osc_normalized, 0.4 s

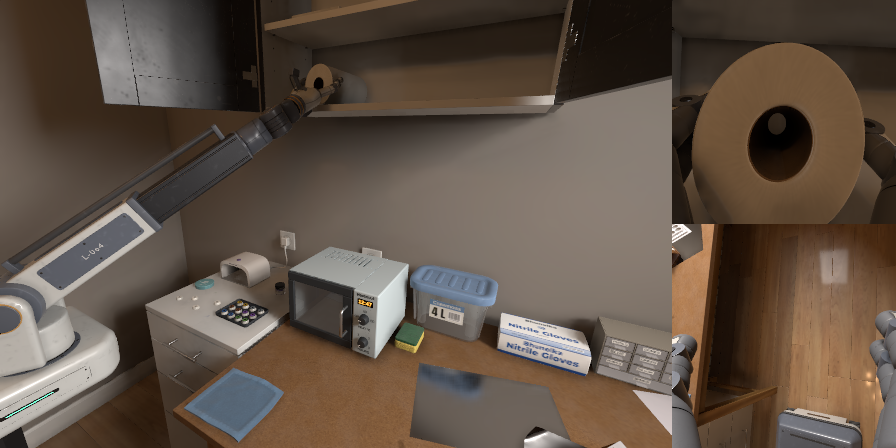R 661 -185 332, 54 38 -75, 11 -91 -39, 126, tips 0 -75 146, 12 74 147, -12 74 147. L 361 842 753, 3 88 48, 100 -2 -2, 83, tips 0 49 146, 12 -48 147, -12 -54 147. Camera 896 2 612, -48 83 -28, 86 51 1

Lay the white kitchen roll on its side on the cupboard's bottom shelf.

[0.000, 0.000, 0.000, 0.000, 0.000, 0.000, -1.00, 0.000, 0.000, 0.000, 0.000, 0.000, 0.000, 0.000, 0.000, 0.000, 0.001, 0.001, -0.011, 0.000, 0.000, 0.000, -0.37, 0.000, 0.146, 0.010, 0.000, -0.166, 0.012, 0.000, -0.062, -0.004]
